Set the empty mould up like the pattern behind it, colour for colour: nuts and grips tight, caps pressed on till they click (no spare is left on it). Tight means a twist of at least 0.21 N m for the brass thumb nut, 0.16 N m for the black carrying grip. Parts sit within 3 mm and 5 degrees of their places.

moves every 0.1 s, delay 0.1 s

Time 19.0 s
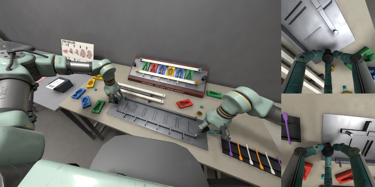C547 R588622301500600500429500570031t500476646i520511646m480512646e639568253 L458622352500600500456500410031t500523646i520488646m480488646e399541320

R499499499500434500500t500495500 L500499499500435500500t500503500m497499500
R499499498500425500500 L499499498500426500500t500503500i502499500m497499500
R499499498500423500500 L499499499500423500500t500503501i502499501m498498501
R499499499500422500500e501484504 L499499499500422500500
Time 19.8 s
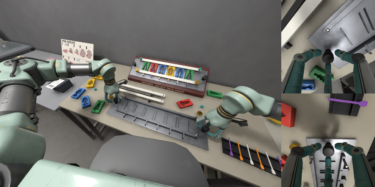C547 R588621301500600500431500428042t500471646i525515646m475515646e640559254 L458621351500600500590500457041t500529647i525486647m475486647e397548319

R500499499500422500500 L499499499500421500500
R500499499500422500500 L499499499500421500500
R499499499500421500500 L499499499500421500500
R499499499500421500500 L500499499500422501500
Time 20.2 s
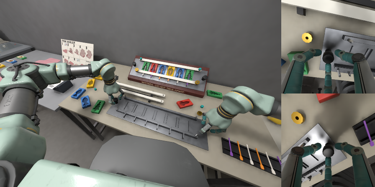C547 R588622301500600500511500401042t500471646i525515646m475515646e640556254 L458621352500600500590500543041t500529647i525486647m475486647e396552319

R499498499500421500500 L500499499500422501500
R500498499500421500500e500487504 L500499499500422500500
R500498499500421500500 L500499499500421500500
R500499499500421500500 L500499499500421500500
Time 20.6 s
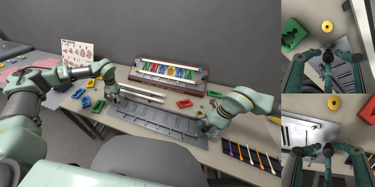C547 R588622301500600500584500446042t500471646i525515646m475515646e640553255 L458622352500600500525500597041t500529647i525486647m475486647e396557319

R499499499500422500500 L500499499500421500500
R499499499500422500500 L500499499500421500500
R500499499500422500500 L500499499500421500500
R500499499500421500500 L499499499500421500500
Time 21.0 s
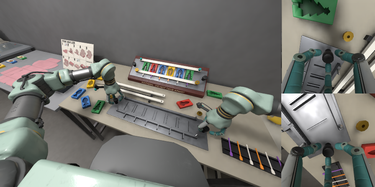C547 R588622301500600500595500530042t500471646i525515646m475515646e640550256 L458622352500600500441500581041t500529647i525486647m475486647e396563318

R500499499500421500500e497486505 L499499499500422501500
R499499499499421500500 L499499499500422501500e506522499
R500498499500421500500 L500499499500422500500
R500499499500421500500 L500500499500421500500
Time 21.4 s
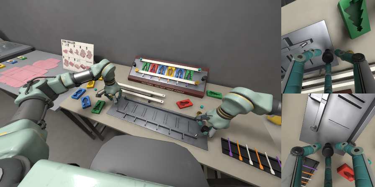C547 R588622301500600500538500593042t500471646i525515646m475515646e639546256 L458622352500600500400500506041t500529647i525486647m475486647e397569317

R500498499500435500500 L500499499500434500500
R499498499500458500500 L500498499500458500500
L499499499500480500500
hold
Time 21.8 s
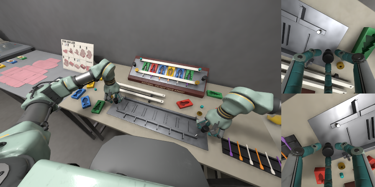C547 R588622301500600500472500596042t500471646i525515646m475515646e639543257 L458622352500600500418500443041t500529647i525486647m475486647e399575317

hold
hold
R500499499500501500500t500504500i497498500m503498500 L500499499500502500500t500496500i496502500m504502500
R500499499500503500500t500511500i490494500m509494500 L500498499500504500500t500491500i493504500m507504500
R500499499500505500500t500503499i496498499m504497499 L500498499500505500500t500495499i494503498m506503498
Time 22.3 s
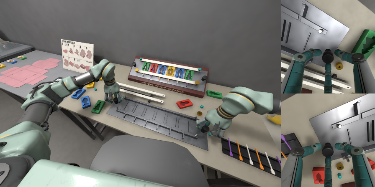C547 R588622301500600500469500595041t500472646i525514646m476514646e639543257 L458622352500600500420500440040t500528647i524486647m475486647e399576317

R500499499500507500500t500502500i499499500m502499500 L500498499501507500500t500498500i497501500m502501500
R500499499500515500500t500501500i499499500m501499500 L499499499501515500500i498501500m504502500
R499499499500526500500t500508498i491495497m509495497 L499499499500526500500t500495498i495503498m505502498
R499499499500545500500t500512495i486492493m514492493 L499499499500544500500t500490496i489507495m510506495
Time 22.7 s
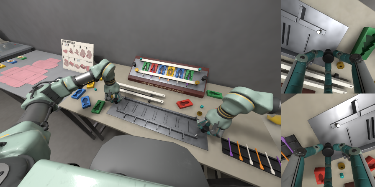C547 R588622301500600500477500597030t500477647i520512646m480512647e639543257 L458622352500600500415500447030t500523647i520488647m480489646e398575317

R499499499500560500500 L499499499500560500500t500489495i487509493m512507493
R499498499500571500500i487493494m513492494 L499498499500571500500m512506494
R499498499500575500500t500511495i486493493m514492493e500509500 L499498499500576500500t500490496
R499498500500577500500t500513495i484491493m515490492 L499498499500577500500t500488495i486510492m514507493
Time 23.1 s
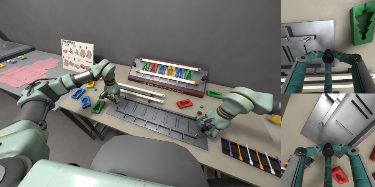C547 R588622301500600500534500594026t500479646i518510646m482511646e639546256 L458622352500600500400500502026t500521646i518489646m482490645e397571317

R499498500500578499500t500514494i483490491m517489491 L499498499500578500500t500487494i484511491m516508492
R499498500500578499500m518489490 L499498499500578500500t500486494i484512490m517508491
R499498499500578499500 L499498499500577500500i484512491
R499498499501578500500i483490491 L499498499500577500500
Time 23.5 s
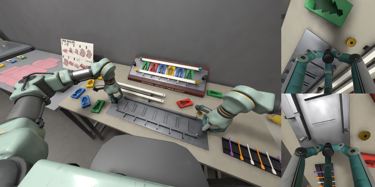C547 R588621301500600499593500536026t500479646i518510646m482510646e640548256 L458621352500600500437500578026t500521646i518489646m482490645e396563318

R499498500501578500500 L499498499500577500500
R499498500501578500500e500508500 L499498499500578500500
R499498500500577500500 L499498499500578500500
R499498500500577500500 L499498499500578500500
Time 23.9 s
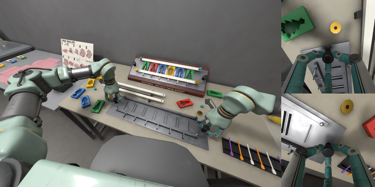C547 R588621301500600500587500452025t500479646i518510646m482511646e640552255 L458621352499600500518500598026t500521646i518489646m482490645e396558319

R499498500500578500500 L499498499499577500500
R499498500500578499500 L499498499499577500500
R499498500500578499500 L499498499499577500500
R499498499500578499500 L499498499500578499500
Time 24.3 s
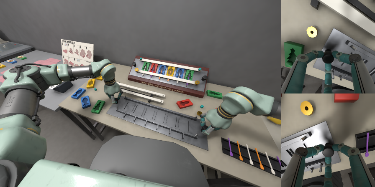C547 R588622301500600500520500402025t500479646i518510646m482511646e640556254 L458622352499600500586501550026t500521646i518489646m482490645e397553319

R499498499501578500500 L499498499500578499500
R499498499501577500500 L499498499500578499500
R500498499500577500500e499510500 L499498499500578500500
R500498499500578500500 L499498499500578500500
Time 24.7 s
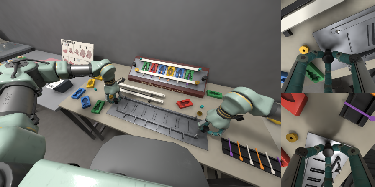C547 R588622301500600500438500422025t500479646i519510646m483511646e640560254 L458622351500600500594500466026t500521646i518489646m482490645e397549319

R499499500500578500500 L499498499500578500500
R499498499500578500500 L499498499500577500500i484513490
R499498499500578500500 L500498499500577500500
R499498499500578500500i481491490m516489491 L500498499500577500500
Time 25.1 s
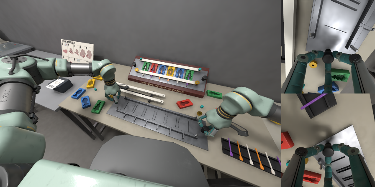C547 R588622301500600500400500497025t500479646i519510646m483511646e640563253 L458622351500600500535500406026t500521646i518489646m482490645e398545320

R499498499500574500500e498511501 L500498499500574500500
R499498499500553500500 L499498499500554500500
R499498499500530500500 L499498499500531500500
hold
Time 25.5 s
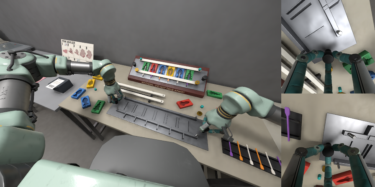C547 R588622301500600500429500570025t500479646i518510646m482510646e639567253 L458622351500600500457500410025t500521646i518490646m482490645e399541320

hold
hold
hold
R499498499500498500500t500507497i491495496m509494496 L500498499500498500500t500493497i491506496m509504496
R499498499500495500500t500499500i499500500m501500500 L500498499500495500500t500499500i499500500m501500500
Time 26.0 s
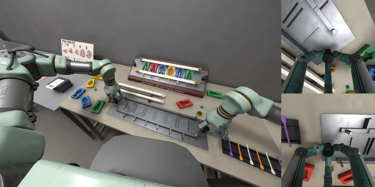C547 R588622301500600500436500577025t500479646i518510646m482510646e639567253 L458622352500600500448500415025t500521646i518490646m482490645e399541320

R499498499500489500500t500499500i501501500m499501500 L499498499500488500500t500501500i501499500m499499500
R500499499500479500500t500498500i502501500m498502500 L499499499500479500500t500502500i502499500m498499500
R500499499500460500500t500497500i503502500m498502500 L499499499500461500500t500503499i503498499m497499499
R500499499500442500500t500495500i505502500m495503500 L500499499500443500500t500505500i504497500m495498500
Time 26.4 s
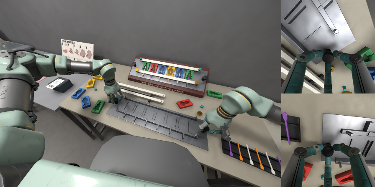C547 R588622301500600500428500570030t500476647i519512646m480511647e639567253 L458622352500600500457500410030t500523646i520489646m481488646e399541320

R499499499500430500500i504502500 L500499499501429500500
R499499499501424500500i503502500m497502500 L499499499501424500500t500503501m497498501
R499499499500422500500t500499500 L499499498501422500500
R500498499500421500500 L499499498500421500500t500501500i501500500
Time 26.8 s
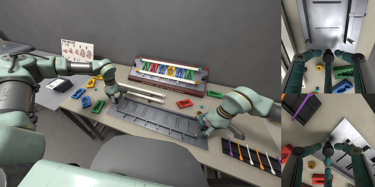C547 R588622301500600500400500508040t500472647i524514646m476514647e640564254 L458622352500600500525500403039t500528646i524486646m476487646e398544320

R500498499500421500500 L500499498500421500500
R500498499500421500500e500487503 L500499499500421500500
R499499499500422500500 L500499500500421500500
R499499499500422500500 L499498499500421500500
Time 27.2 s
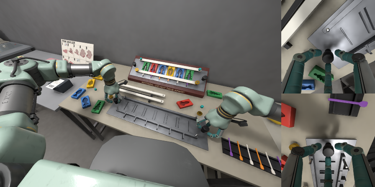C547 R588622301500600500431500428041t500471647i525515646m475514647e640560254 L458622351500600500590500457041t500529646i525486646m476486646e397548319

R499499499500422500500 L499499499501421500500
R500499499500421500500 L499499499501422500500
R500498499500421500500e500487503 L500499499501422500500
R500499499500421500500 L500499499500421500500
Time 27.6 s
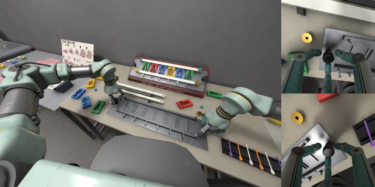C547 R588623301500600500511500401041t500471647i525515646m475514647e640557255 L458622352500600500590500543041t500529646i525486646m476486646e397553319

R500499499500421500500 L500499499500421500500
R499499499500421500500 L499499499500421500500
R499498499500421500500 L499499499500421500500
R499498499500421500500 L499499499500421500500
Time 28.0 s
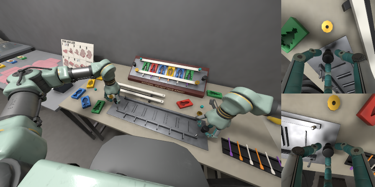C547 R588622301500600500584500446041t500471647i525515646m475514647e640553255 L458622352500600500525500597041t500529646i525486646m476486646e396558318

R500498499500422500500 L500499499500422500500
R500499499500422500500e497487505 L500499499500422500500
R500499499499422500500 L500499499500422500500
R500499500500421500500 L500499499500421500500
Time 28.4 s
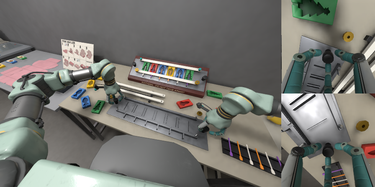C547 R588622301500600500595500530041t500471647i525515646m475514647e640549255 L458622352500600500441500581041t500529646i525486646m476486646e396564318

R499499499500421500500 L500499499500421500500
R500499499500421500500 L500499499500421500500
R500498498500421500500 L500498499500421500500
R500498499500425500500 L500499498500425500500
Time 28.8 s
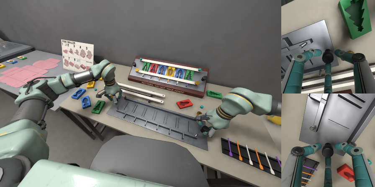C547 R588623301500600500538500593041t500471647i525515646m475514647e639546256 L458623352500600500400500506041t500529646i525486646m476486646e397570317

R499498499500446500500 L499499499500446500500
R499499499500470500500 L499499499500470500500
hold
hold
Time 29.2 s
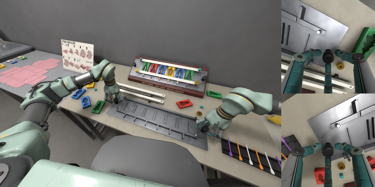C547 R588623301500600500472500596041t500471647i525515646m475514647e639543257 L458623352500600500418500442041t500529646i525486646m476486646e398575316

hold
hold
R500499499500501500500t500508500i493496500m507496500 L500499499500502500500t500492500i493504500m507504500
R500499499500503500500t500502499i498499499m502499499 L500499499500503500500t500499500i498501500m502501500
R499499499500505500500t500507498i492495497m509495497 L500499499500505500500t500494498i492504497m508505497
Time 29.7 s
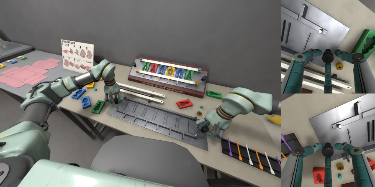C547 R588623301500600500469500595038t500473647i523514646m477514647e639543257 L458623352500600500420500441038t500527646i524487646m477487646e398575316

R499498499500507500500t500505500i496498500m504498500 L499498499500507500500t500495500i496502500m504502500
R499498499500515500500t500503501i498499501m502499501 L499498499500515500500t500496501i498501501
R499498499500526500500t500501499i498499499m502498499 L499498499500526500500t500501500i499501500m502501500
R500499499500544500500t500507496i491495495m510493494e498504503 L500500499500544500500t500495497i491506495m510505495
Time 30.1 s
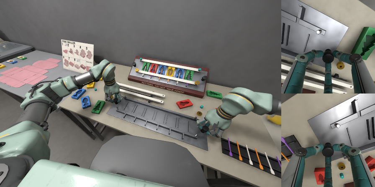C547 R588623301500600500477500597029t500477647i519511646m481512647e639544257 L458623352500600500415500447029t500522647i519488646m481489647e398574317

R500500500500560500500t500512493i484491491m517489490 L500500499500560500500t500489494i485510491m517508491
R500499499500571500500t500510496i487493494m513491493 L499499499500571500500i487509492m515507492
R499498499500576500500t500510496 L499498498500576500500t500493497i490507495m511504495
R499498499500577500500t500512495i486493493m514490492 L499498499500577500500t500492497i488508494m513505494
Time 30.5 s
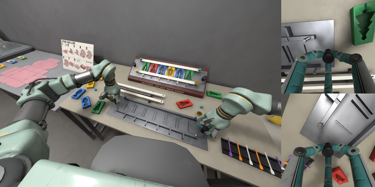C547 R588623301500600500534500594026t500478645i518510645m483511645e639546256 L458623352500600500400500502026t500521645i518489645m482490645e397570317

R499498499500578500500i485493493 L499498499500577500500t500490496i487510493m515507493
R499498499500578499500 L499498499500577499500t500488495i485511492m517507492
R499498499500578499500 L499498499500578499500
R499498499500577500500e500510501 L499498499500578499500
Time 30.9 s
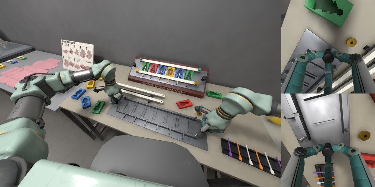C547 R588623301500600500594500535026t500478645i518510645m482511645e640550255 L458623351499600500436500577026t500521645i518489645m482490645e396564318

R499499499501577500500 L499499499500578500500t500489495i485511491m516508491
R499498499501578500500m515489492 L499499499500577500500
R498498499500578500500 L499498499500577500500
R499498500500578500500 L499498500500578500500
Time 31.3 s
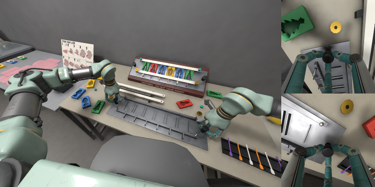C547 R588623301500600500588500452026t500479645i517510645m482511645e640553255 L458623351500600500518500598025t500521645i518489645m483490645e396558319

R499499500500578500500 L499498500500578499500
R499498500500578500500e499509501 L499498500500578499500
R499498500500578499500 L499498500500577499500
R499498500500577500500 L499498500500578500500
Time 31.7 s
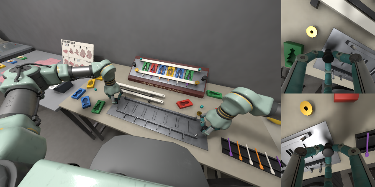C547 R588623301500600500520500402025t500479645i518510645m482511645e640557254 L458623352500600500587500550025t500521645i518489645m483490645e397553319

R499499500500577500500i485493492m515488491 L500499500500578500500
R499499500500577500500 L500498499500578500500m517507492
R499499500500578499500 L500498499500577500500
R499499500500578499500e499509502 L500498499500578500500
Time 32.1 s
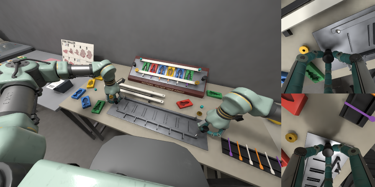C547 R588623301500600500438500421025t500479645i518510645m483511645e640560254 L458623352500600500594500466025t500521645i518489645m482490645e397549320

R500498500500578499500 L500499499500578500500
R500498500501578500500 L500499499500578500500
R500499500501578500500 L500498499500577500500
R500499500501578500500 L500498499500577500500
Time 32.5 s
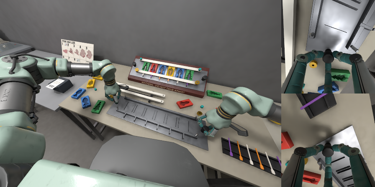C547 R588622301500600500400500496025t500479645i518510645m483511645e640563254 L458622352500600500535500406025t500521645i518489645m483490645e398544320

R500498500500574500500 L500499499500574500500
R500498500500553500500m514488491 L500498499499554500500
R500498499500530500500
L500498498500512500500t500491496i488510493m514505493
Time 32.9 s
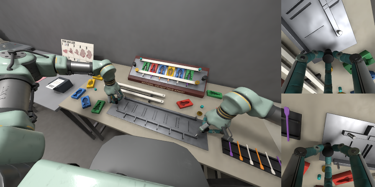C547 R588622301500600500428500570025t500478645i517510645m482511645e639567253 L458622352500600500457500410025t500521645i518489645m483490645e399541320

Lt500493497i491508495m511503495
hold
Li489508494m512504494
R500498499500499500500t500506497i492496496m507494496 L500498498500499500500t500496498i494504497m506502497
